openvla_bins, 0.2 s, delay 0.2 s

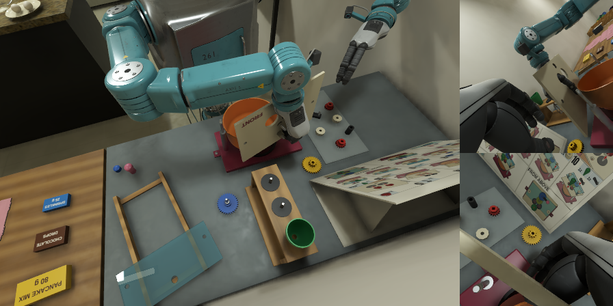R 157 -80 572, -5 -7 100, 48 87 8, 14, tips 13 34 122, 22 59 124, 3 66 127. L 302 -203 549, -21 80 56, 52 -40 76, 27, tips 15 -26 124, 21 -68 125, 4 -68 125. Base. Camera 603, -8 -49 -87

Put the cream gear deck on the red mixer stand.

130 130 126 128 130 132 0 128 128 128 128 129 129 128 128 128 128 128 128 128 128 128 73 128 128 128 128 128 128 128 128 128 128 128 128
